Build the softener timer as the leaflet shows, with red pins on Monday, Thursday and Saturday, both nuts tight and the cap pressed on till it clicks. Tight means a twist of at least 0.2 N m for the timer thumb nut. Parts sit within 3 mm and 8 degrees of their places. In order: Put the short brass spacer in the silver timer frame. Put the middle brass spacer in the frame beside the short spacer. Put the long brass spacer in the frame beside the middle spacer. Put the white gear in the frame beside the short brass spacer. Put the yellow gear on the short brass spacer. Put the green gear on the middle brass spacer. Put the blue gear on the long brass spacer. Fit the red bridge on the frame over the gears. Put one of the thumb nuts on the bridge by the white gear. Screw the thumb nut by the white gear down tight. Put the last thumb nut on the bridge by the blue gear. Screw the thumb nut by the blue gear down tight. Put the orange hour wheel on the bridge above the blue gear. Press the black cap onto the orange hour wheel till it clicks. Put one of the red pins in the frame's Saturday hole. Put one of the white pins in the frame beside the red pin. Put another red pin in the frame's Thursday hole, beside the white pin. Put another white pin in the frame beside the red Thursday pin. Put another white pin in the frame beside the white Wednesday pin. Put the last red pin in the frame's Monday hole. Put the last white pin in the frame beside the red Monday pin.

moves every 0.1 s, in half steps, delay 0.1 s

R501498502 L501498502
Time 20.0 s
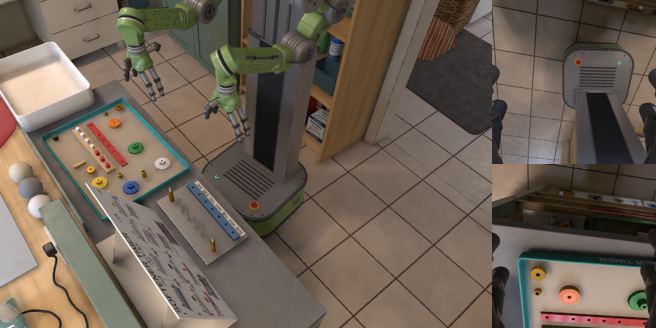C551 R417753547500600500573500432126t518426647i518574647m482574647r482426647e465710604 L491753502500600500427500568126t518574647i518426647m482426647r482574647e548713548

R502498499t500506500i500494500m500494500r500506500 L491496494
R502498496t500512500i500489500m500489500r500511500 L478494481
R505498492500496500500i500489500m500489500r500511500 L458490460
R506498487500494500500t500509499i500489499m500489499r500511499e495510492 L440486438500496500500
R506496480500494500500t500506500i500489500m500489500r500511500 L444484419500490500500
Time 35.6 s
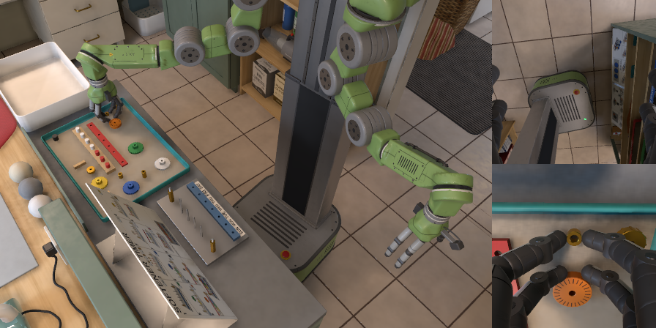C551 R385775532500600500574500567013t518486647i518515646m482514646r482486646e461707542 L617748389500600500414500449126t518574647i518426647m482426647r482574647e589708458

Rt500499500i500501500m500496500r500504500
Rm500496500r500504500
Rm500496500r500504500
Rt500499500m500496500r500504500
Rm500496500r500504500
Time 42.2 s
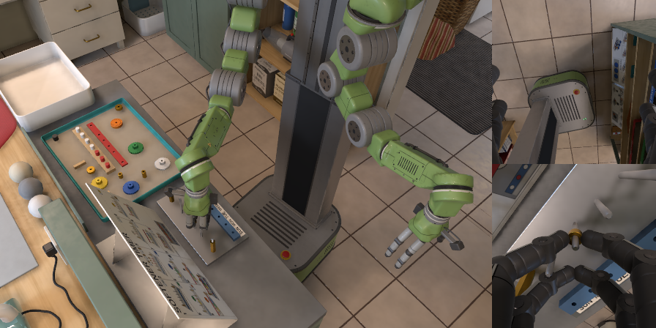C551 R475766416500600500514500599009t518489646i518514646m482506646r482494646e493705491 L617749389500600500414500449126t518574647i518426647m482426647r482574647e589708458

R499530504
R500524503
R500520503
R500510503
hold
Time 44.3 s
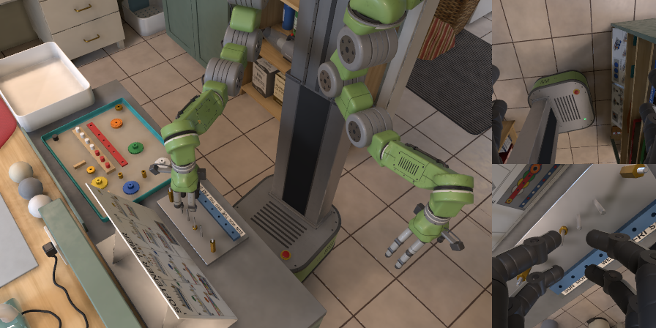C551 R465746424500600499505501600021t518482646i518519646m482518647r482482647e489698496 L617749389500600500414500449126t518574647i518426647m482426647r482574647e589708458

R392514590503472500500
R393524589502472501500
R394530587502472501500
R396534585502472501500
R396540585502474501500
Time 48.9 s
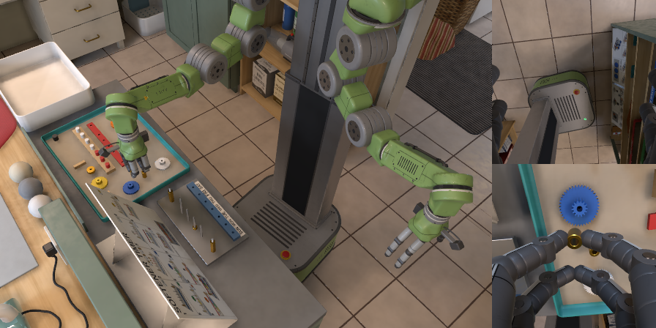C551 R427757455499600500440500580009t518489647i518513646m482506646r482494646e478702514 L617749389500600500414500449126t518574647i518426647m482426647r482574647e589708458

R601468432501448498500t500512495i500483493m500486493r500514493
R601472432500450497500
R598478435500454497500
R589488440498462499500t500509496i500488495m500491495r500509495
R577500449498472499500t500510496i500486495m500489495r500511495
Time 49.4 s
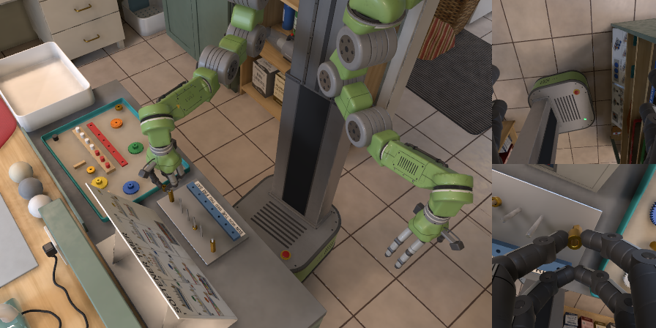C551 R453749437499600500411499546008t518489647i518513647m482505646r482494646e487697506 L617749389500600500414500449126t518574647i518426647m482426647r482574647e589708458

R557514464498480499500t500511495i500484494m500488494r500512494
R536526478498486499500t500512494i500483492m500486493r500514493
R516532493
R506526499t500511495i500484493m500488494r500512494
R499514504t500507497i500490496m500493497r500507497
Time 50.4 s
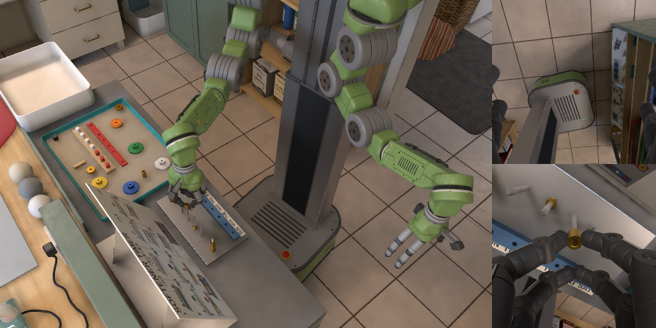C551 R466756428500600500405500530009t518489647i518513647m482506646r482494646e491699501 L617749389500600500414500449126t518574647i518426647m482426647r482574647e589708458

hold
hold
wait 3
R499500504
R499506504
R499510504
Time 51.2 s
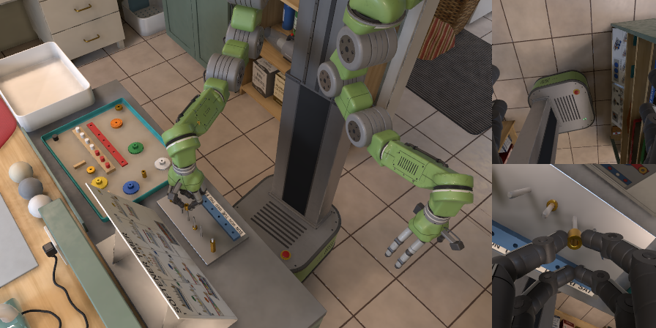C551 R466756427500600500405500530009t518489647i518513647m482506646r482494646e491699501 L617749389500600500414500449126t518574647i518426647m482426647r482574647e589708458

R500510503
hold
R500500503
hold
hold
R500514503
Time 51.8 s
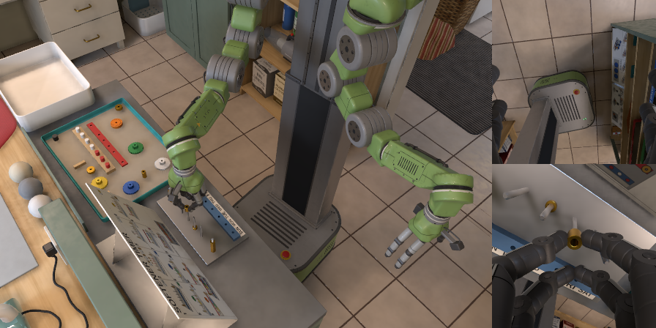C551 R466758427500600500405500530009t518489647i518513647m482506646r482494646e491700501 L617749389500600500414500449126t518574647i518426647m482426647r482574647e589708458

R500532503
R500542503
R500542503500500500500
R499538504
R500532503
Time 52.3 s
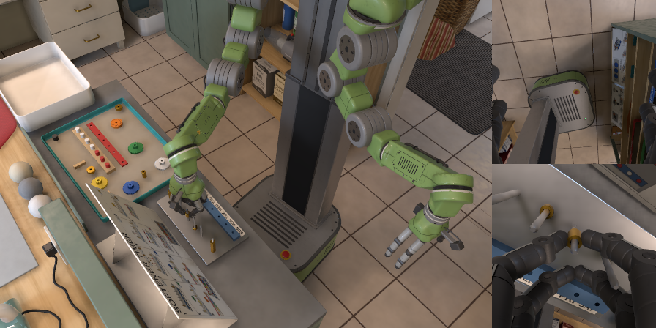C551 R466766427500600500405500530009t518489647i518513647m482506646r482494646e491703501 L617749389500600500414500449126t518574647i518426647m482426647r482574647e589708458

R500524503
R500520503
hold
hold
R499500504
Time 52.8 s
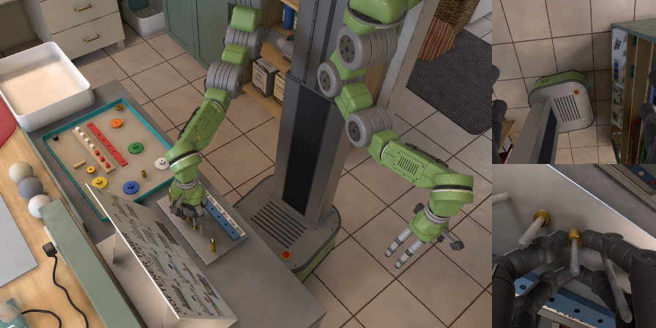C551 R466772427500600500405500530009t518489647i518513647m482506646r482494646e491706501 L617749389500600500414500449126t518574647i518426647m482426647r482574647e589708458

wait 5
R500502503
hold
Rt500507497m500494497r500506497
Rt500508496i500489496m500492496r500508496
R500500503t500504498i500495498m500496498r500504498
Rt500499500i500499500m500500501r500500501
R500498503i500501500m500501500r500499500
Rt500498500i500502500m500502500r500498500
R500490503t500498500i500502500m500502499r500498499
R499474504t500497500i500503500m500503500r500497500e498484499
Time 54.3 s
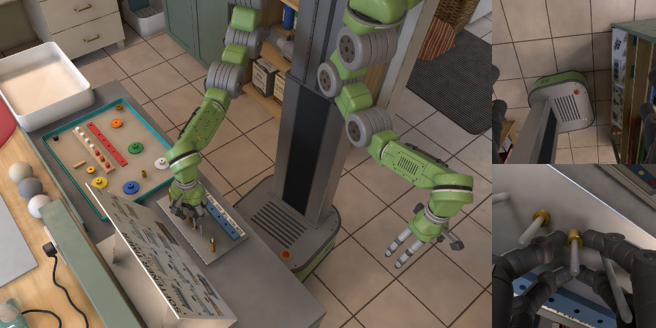C551 R466772428500600500405500530013t518487647i518515647m482508646r482492646e491706501 L617749389500600500414500449126t518574647i518426647m482426647r482574647e589708458

R500456503t500494500i500506500m500510500r500491500e498476499
R500442503t500496500i500504500m500509501r500491501
R500434503i500501500m500508501
R499430502
R495436506500504500500r500498500
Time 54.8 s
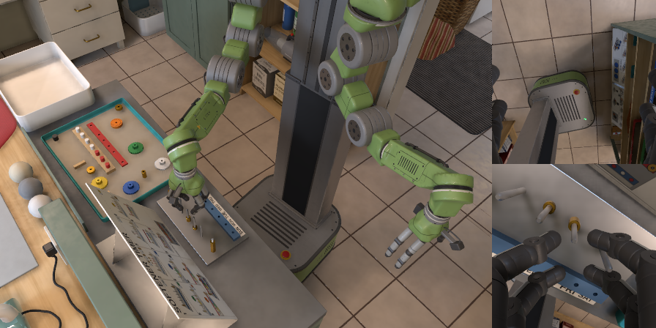C551 R466759428500600499405500530022t518482647i518520647m482517647r482483646e491701501 L617749389500600500414500449126t518574647i518426647m482426647r482574647e589708458

R486446517500510500500
R470458537501520498500
R448476561501532498500
R429494579501546498500
R419510591502560501500
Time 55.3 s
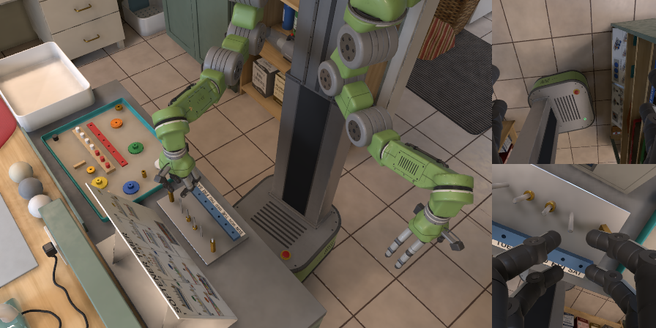C551 R458748436500600499412501547021t518481647i518519647m482518647r482482646e489697506 L617749389500600500414500449126t518574647i518426647m482426647r482574647e589707458

R416522594502568501500
R415530596503570500500
R419538591503566500500
R426544582502556501500
R442552566502544501500
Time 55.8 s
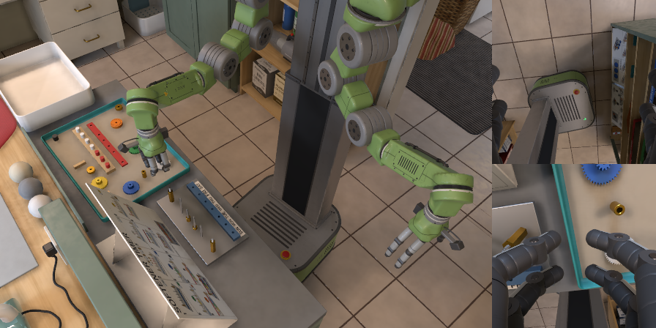C551 R437755459500600500452500588021t518482647i518519647m482518647r482482646e485703518 L617749389500600500414500449126t518574647i518426647m482426647r482574647e589707458

R461554546500532500500
R479550527500518500500
R493538512500508503500
R498524506500502503500
hold
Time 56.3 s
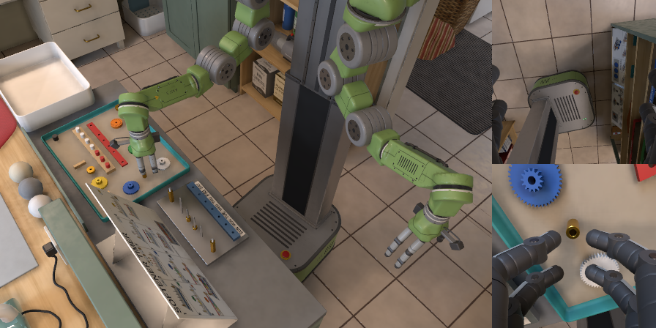C551 R430767467500600500470500596021t518482647i518519647m482518647r482482646e483710523 L617748389500600500414500449126t518574647i518426647m482426647r482574647e589708458

hold
hold
hold
R500508500
R500518500
R502520501
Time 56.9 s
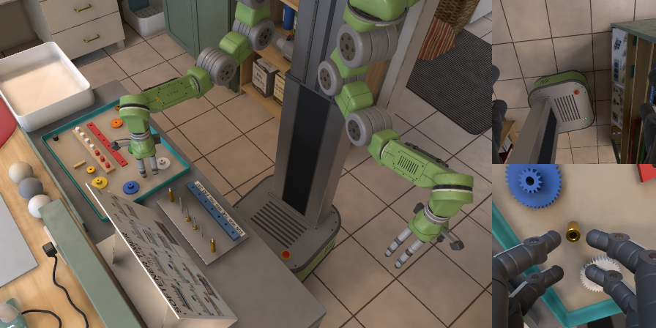C551 R430769467500600500470500595021t518482647i518519647m482518647r482482646e483711523 L617749389500600500414500449126t518574647i518426647m482426647r482574647e589708458

R500518503
hold
hold
hold
Rt500505500i500495500m500495500r500504500
R500500503
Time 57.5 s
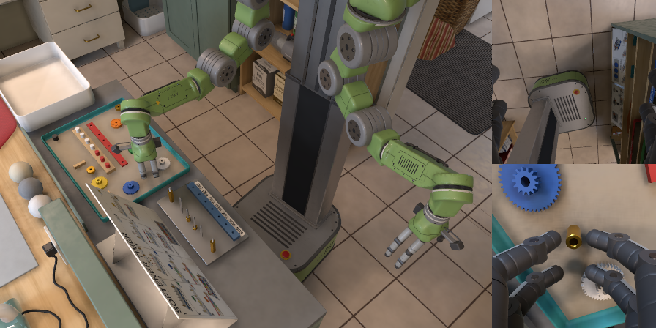C551 R430772467500600500470500595021t518482647i518519647m482518647r482482646e483713523 L617749389500600500414500449126t518574647i518426647m482426647r482574647e589708458

Rt500505500i500495500m500494500r500504500
Rt500505500i500494500m500494500r500505500
Rt500505500i500495500m500494500
Rt500500499i500499500m500494500r500505500
Rt500499499m500494499r500505500
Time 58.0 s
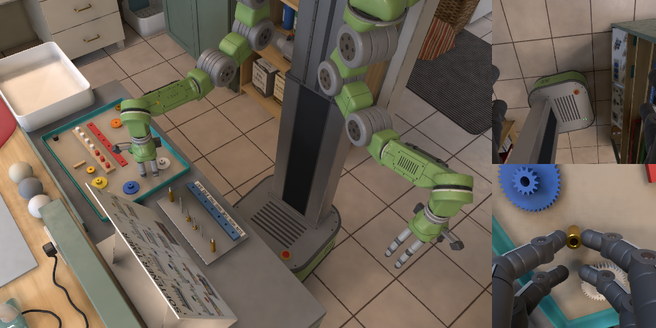C551 R430772467500600500470500595010t518487647i518513648m482511647r482488646e483713523 L617749389500600500414500449126t518574647i518426647m482426647r482574647e589708458

Rm500495500r500505500
Rr500505500
Rt500501500i500497499m500499500r500501500
Rt500505498i500490496m500493496r500507496
Rt500510496i500484493m500486492r500513493
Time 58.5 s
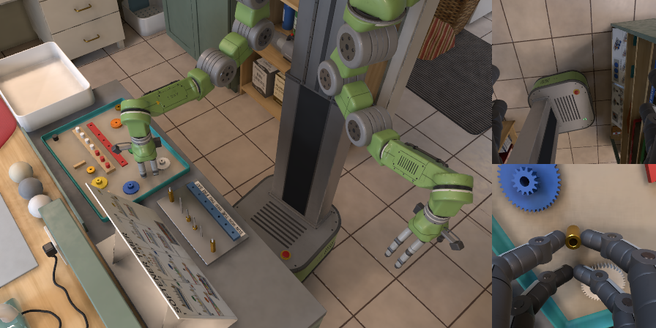C551 R430772467500600500470500595012t518486647i518513647m482506647r482492647e483713523 L617749389500600500414500449126t518574647i518426647m482426647r482574647e589708458

Rt500512495i500483492m500484491r500516492
Ri500484493
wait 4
R502498501
hold
hold
hold
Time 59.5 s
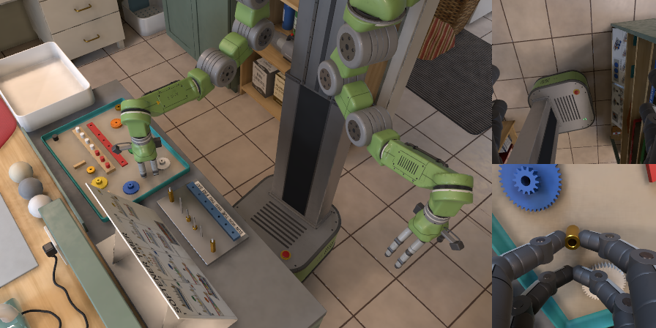C551 R430772467500600500470500595008t518487646i518511646m482504646r482493646e483713523 L617749389500600500414500449126t518574647i518426647m482426647r482574647e589708458

R500482503
R502464501
R509440492
R521424481500502500500
R541416459500504500500
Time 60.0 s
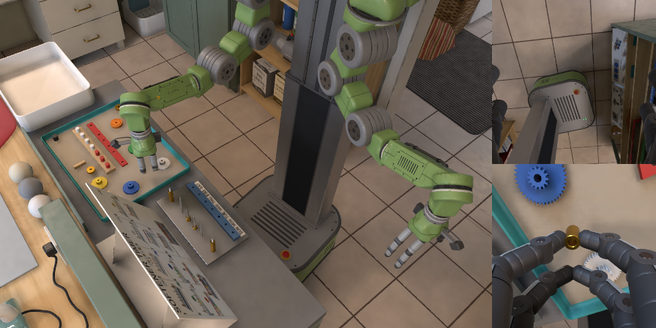C551 R431763466499600500470500595008t518487646i518511646m482504646r482493646e484710523 L617748389500600500414500449126t518574647i518426647m482426647r482574647e589708458

R559422440501506498500
R573434425501506498500
R578446419501506498500
R580460416500506500500
R578468419498506499500
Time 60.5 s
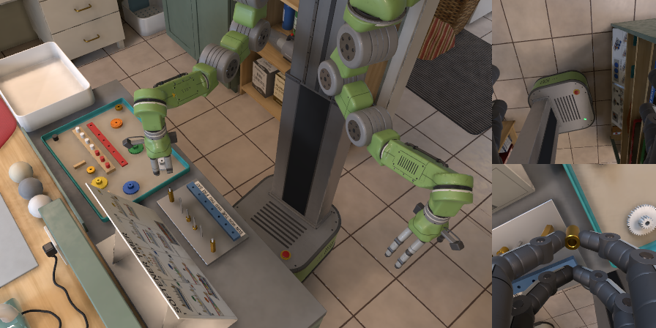C551 R448746448499600501475499597008t518487646i518511646m482504646r482493646e486702514 L617749389500600500414500449126t518574647i518426647m482426647r482574647e589708458

R570482428498504499500e515480453 Le500502500
R559492440498504499500
R542510457
R528524474 L500498503
R513528490
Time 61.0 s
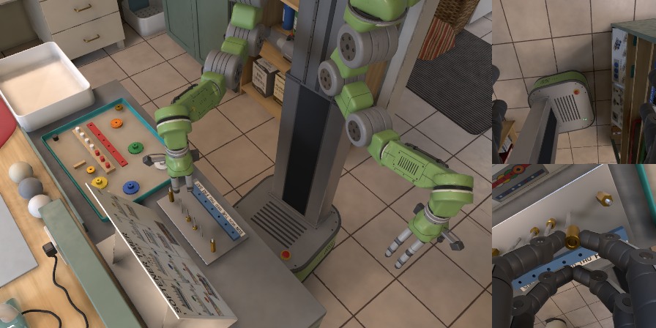C551 R463745432500600501479499598008t518487646i518511646m482504646r482493646e489698503 L617749389500600500414500449126t518574647i518426647m482426647r482574647e589708458

R504524498
R499514504
hold
Rt500512495i500485494
hold
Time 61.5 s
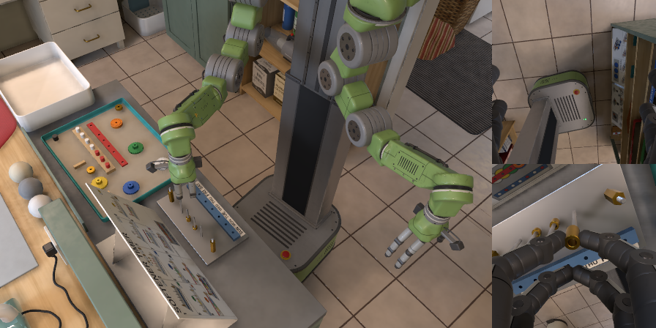C551 R464749431500600500479500598008t518487646i518511646m482504646r482493646e490701502 L617749389500600500414500449126t518574647i518426647m482426647r482574647e589708458

hold
R499500504
R499502504
R499506504
R499508504
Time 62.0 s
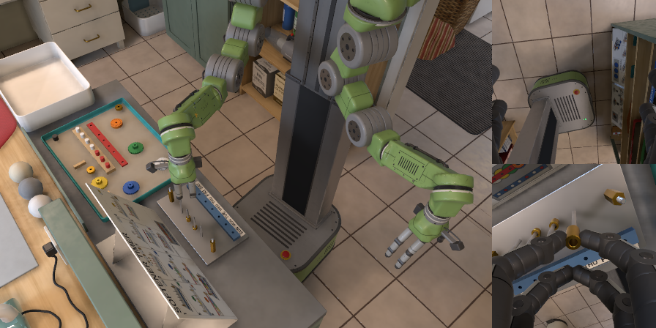C551 R464750431500600500479500598008t518488646i518512647m482504646r482493646e490701502 L617749389500600500414500449126t518574647i518426647m482426647r482574647e589708458

R499510504
R500508503
hold
hold
R499500502
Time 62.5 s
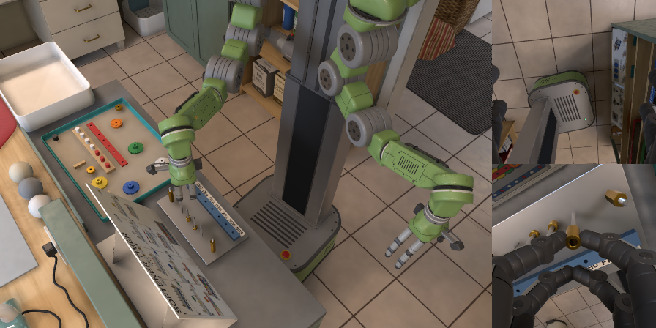C551 R464752431500600500479500598008t518488646i518512647m482504646r482493646e490702503 L617749389500600500414500449126t518574647i518426647m482426647r482574647e589708458

R497516503
R499532504
R500544503
R500546503
R500544503
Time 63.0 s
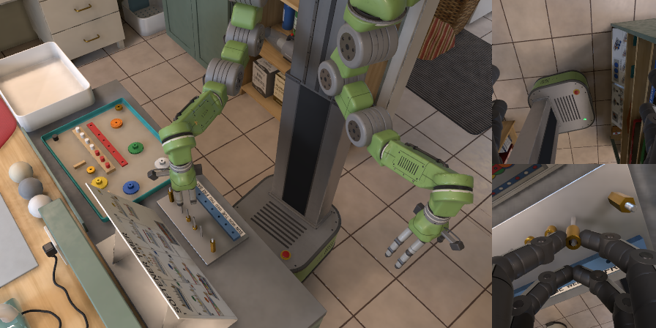C551 R464758431500600500479500598008t518488646i518512647m482504646r482493646e490705503 L617749389500600500414500449126t518574647i518426647m482426647r482574647e589708458

R500538503
R500532503
R500528503
R500524503
R500518503
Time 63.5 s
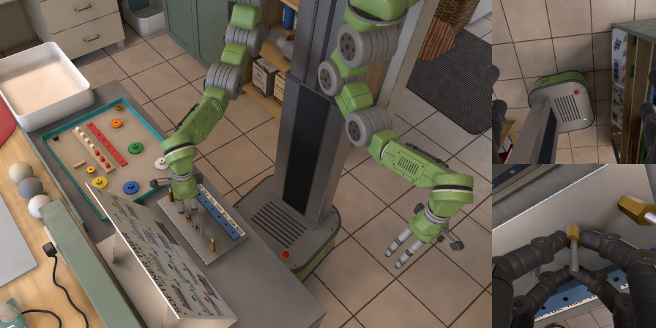C551 R464768431500600500479500598008t518488646i518512647m482504646r482493646e490709503 L617749389500600500414500449126t518574647i518426647m482426647r482574647e589708458

R500508503
hold
hold
Rt500506498i500492497m500492497r500508497
Rt500501500i500499500m500499500r500501500
Rt500499500i500501500m500501500r500499500
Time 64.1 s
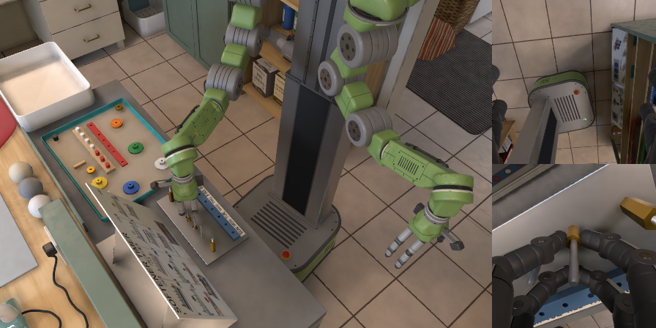C551 R464770431500600500479500598008t518488646i518512647m482504646r482493646e490710504 L617749389500600500414500449126t518574647i518426647m482426647r482574647e589708458

R500496503t500498500i500502500m500501500r500498500
R499484504t500498499m500502499r500498499
R500466503t500497500i500503500m500503500r500498500
R500448503t500492500i500508500m500513500r500489500
R500436503i500507500m500514501
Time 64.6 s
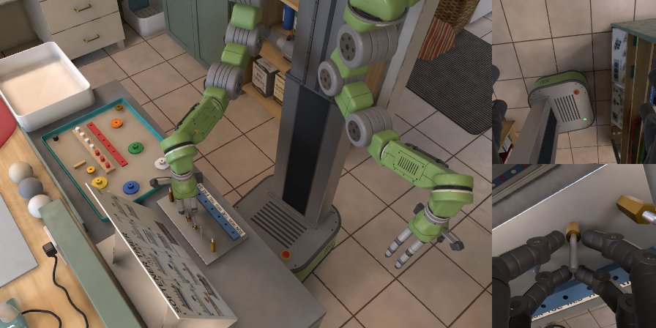C551 R464766431500600500479500598015t518484646i518515647m482508646r482490646e490709504 L617749389500600500414500449126t518574647i518426647m482426647r482574647e589708458

R500432503t500496500m500511500r500491500
R498434506500502500500m500506500
R491444518500512500500r500498500
R481458536501524498500
R469480565501542498500
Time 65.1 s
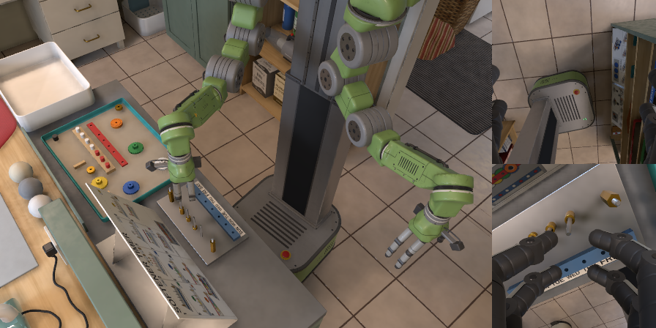C551 R463750433500600499484501599027t518479646i518521647m482521646r482480646e490703504 L617749389500600500414500449126t518574647i518426647m482426647r482574647e589708458

R457498586500556500500
R452514595502568501500
R452522595503576500500
R453530593501580498500
R453536590501578498500
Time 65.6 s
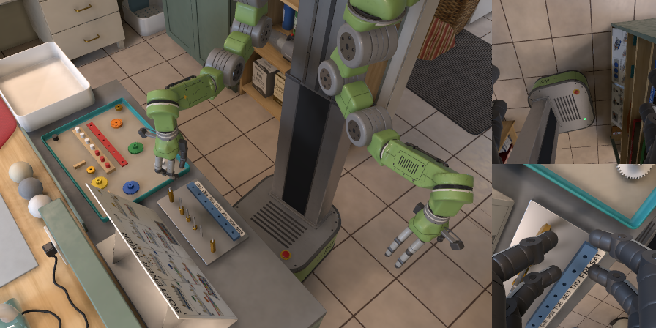C551 R452751454500600499538501592027t518479646i518521647m482521646r482479646e490708518 L617749389500600500414500449126t518574647i518426647m482426647r482574647e589708458

R455546587503574500500
R460552581503566500500
R470556563503550500500
R479554542502534501500
R489544520502518501500
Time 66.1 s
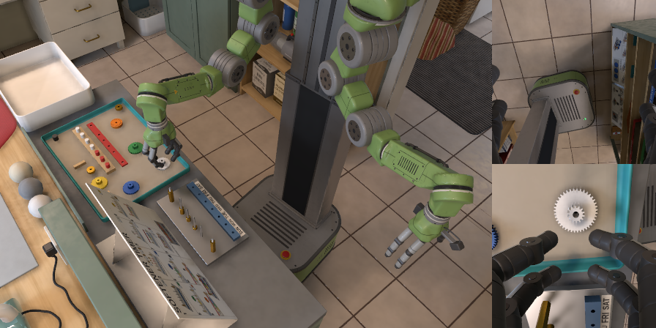C551 R442764473501600500582500558027t518479646i518521647m482521646r482479646e491718529 L617749389500600500414500449126t518574647i518426647m482426647r482574647e589708458

R497532507
R500516503
hold
hold
R502508504
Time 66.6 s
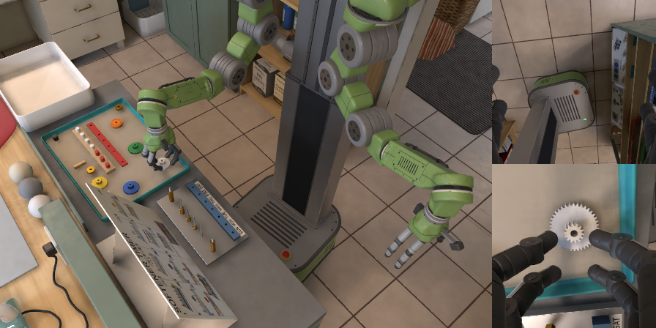C551 R441769475500600501585500553027t518479646i518521647m482521646r482479646e492721531 L617749389500600500414500449126t518574647i518426647m482426647r482574647e589708458

R501516506
R499518504
R500514503
R500510503
hold
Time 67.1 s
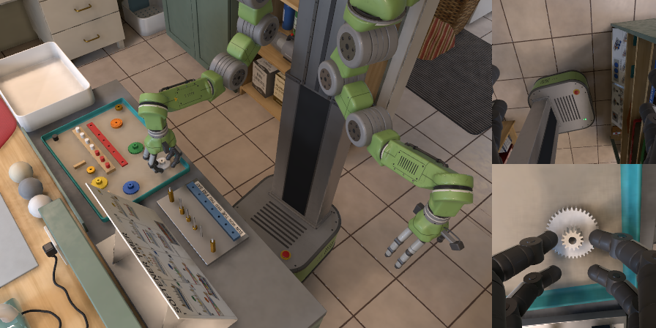C551 R441773475500600501585500553027t518479646i518521647m482521646r482479646e492723531 L617749389500600500414500449126t518574647i518426647m482426647r482574647e589708458

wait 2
Rt500504500i500494499m500495500r500504500
R500498500
Rt500504500i500494500r500504500
Rt500504500i500495500m500495500r500504500
Rt500504500i500496500m500495500r500504500
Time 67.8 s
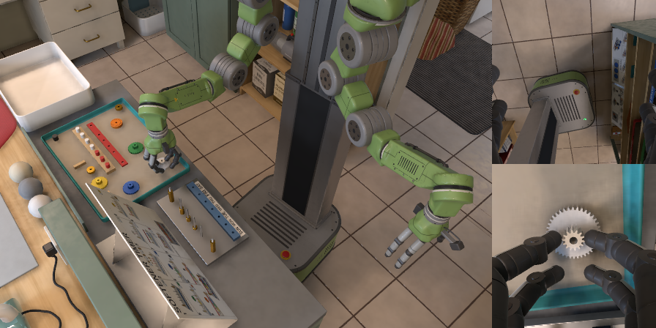C551 R441773475500600501585500553018t518483646i518516646m482517646r482483646e492723531 L617749389500600500414500449126t518574647i518426647m482426647r482574647e589708458

Rt500504500i500495500m500495500r500504500
Rt500499500i500499500m500495500r500504500
Rt500499500m500495500r500504500
Ri500500499m500495500r500504500
Rm500495500r500504500
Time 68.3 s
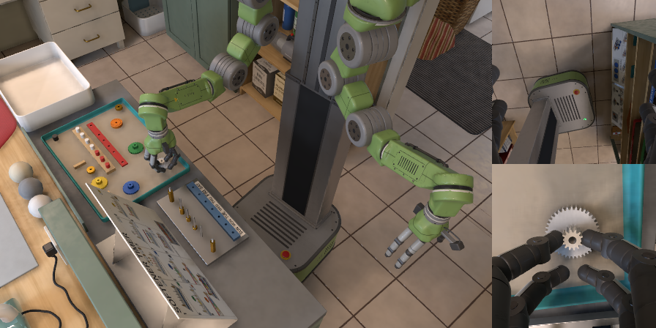C551 R441773475500600501585500553014t518484647i518514647m482510647r482488646e492723531 L617749389500600500414500449126t518574647i518426647m482426647r482574647e589708458

Rm500495500r500504500
Rr500505500
Rr500505500
Rt500505498i500494498m500493497r500506497
Rt500510497i500487495m500487493r500512494
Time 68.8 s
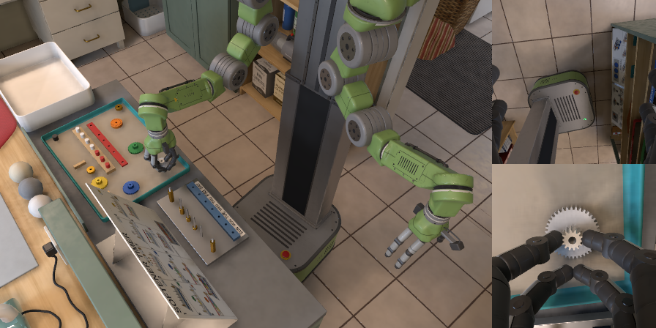C551 R441773475500600501585500553015t518484647i518514646m482506647r482492647e492723531 L617749389500600500414500449126t518574647i518426647m482426647r482574647e589708458

Rt500513495i500482493m500482490r500516491
hold
hold
R500480503
R503458500
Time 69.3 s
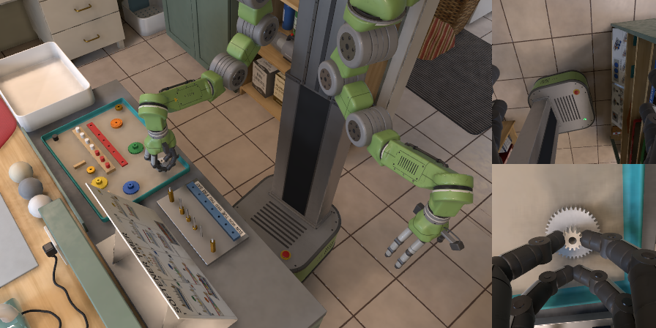C551 R441773475500600501585500553010t518486646i518512646m482504646r482494646e492723531 L617749389500600500414500449126t518574647i518426647m482426647r482574647e589708458

R511432483
R522418463
R537418432
R551430408
R560446390
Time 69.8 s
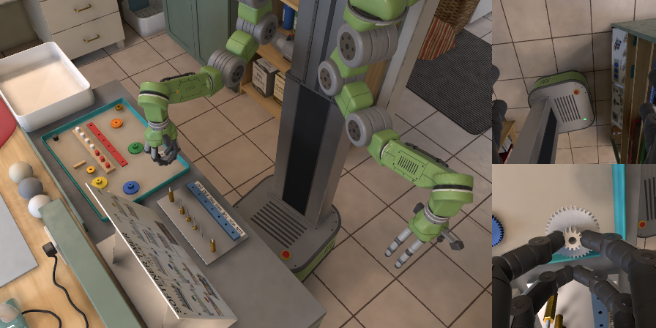C551 R445757467500600500585500553010t518486646i518512646m482504646r482494646e490715526 L617749389500600500414500449126t518574647i518426647m482426647r482574647e589708458

R563458384498500499500
R564470382
R567476382
R567484382
R565492383
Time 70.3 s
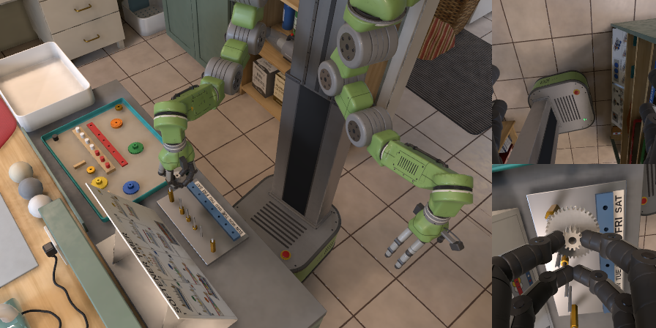C551 R461747437500600501585499553010t518486646i518512646m482504646r482494646e489707505 L617749389500600500414500449126t518574647i518426647m482426647r482574647e589708458

R560500390
R555508400
R543522424
R527534450
R513536477
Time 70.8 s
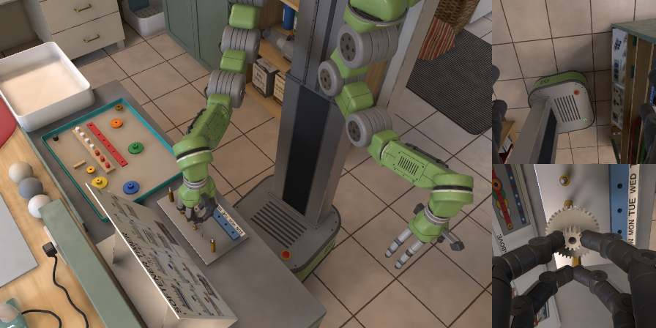C551 R476748410500600502585499553010t518486646i518512646m482504646r482494646e493700483 L617749389500600500414500449126t518574647i518426647m482426647r482574647e589708458

R504532495
R497520503
hold
R497500503
hold
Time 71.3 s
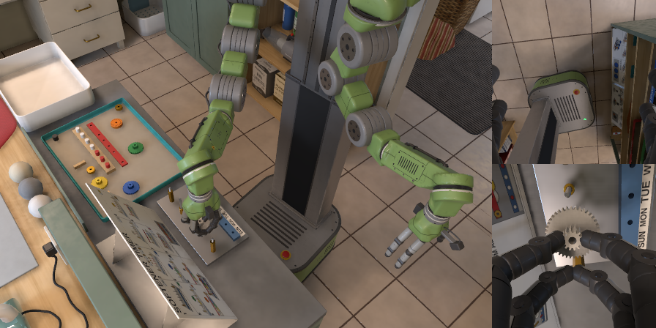C551 R478754406500600500585500553010t518486646i518512646m482504646r482494646e493701481 L617749389500600500414500449126t518574647i518426647m482426647r482574647e589708458

hold
hold
R499498504
hold
R499498504
hold
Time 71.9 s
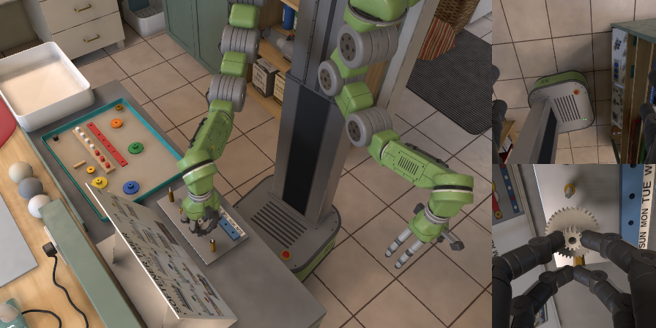C551 R478755406500600500585500553010t518486646i518512646m482504646r482494646e493702482 L617749389500600500414500449126t518574647i518426647m482426647r482574647e589708458

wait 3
R501502506
R501508506
R500510503
R500506503
hold
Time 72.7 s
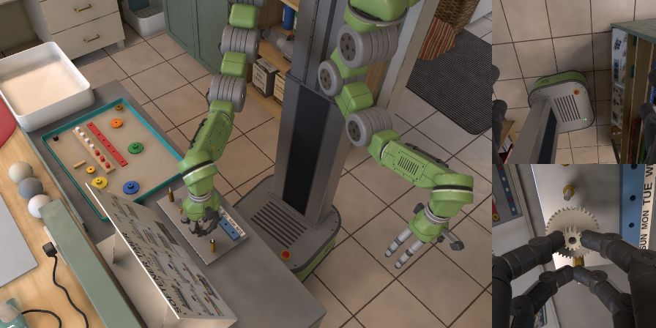C551 R478756407500600500585500553010t518486646i518512646m482504646r482494646e493702482 L617749389500600500414500449126t518574647i518426647m482426647r482574647e589708458

hold
hold
R500514503
R500532503
R500542503
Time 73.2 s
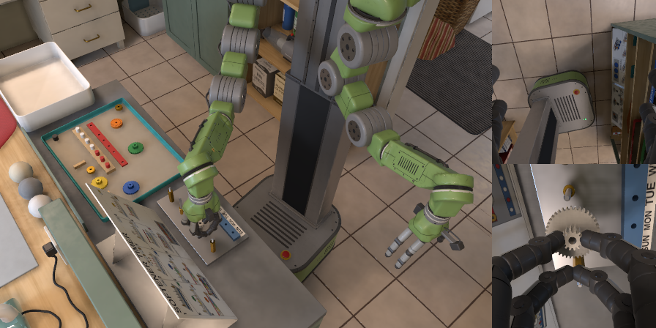C551 R478759407500600500585500553010t518486646i518512646m482504646r482494646e493703482 L617749389500600500414500449126t518574647i518426647m482426647r482574647e589708458

R500542503
R499538504
R499532504
R500524503
R500518503
